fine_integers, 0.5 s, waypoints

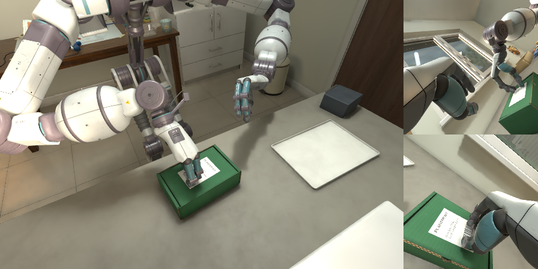R 633 -161 870, 9 -1 -100, 99 -7 9, 28, tips 26 34 153, 30 83 155, 6 83 155. L 616 73 971, 61 -62 -51, -8 59 -81, 26, tips 21 -35 153, 29 -81 155, 6 -81 154. Base. Camera 1005 -344 1420, -61 39 -69, 58 82 -5
63329,-16053,87030,22492,20914,843,2843,2592,3416,15274,2979,8289,15452,585,8309,15472,61629,7270,97137,-4811,22897,-11299,2623,2107,-3459,15296,2946,-8109,15478,577,-8133,15428,0,0,0

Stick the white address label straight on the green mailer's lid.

63323,-17541,86344,22427,20862,842,3181,1750,3075,15400,2977,8275,15500,583,8316,15424,61743,7192,97125,-4814,22907,-11289,2635,2133,-3399,15305,2870,-8092,15485,582,-8050,15429,-10,-19,-5
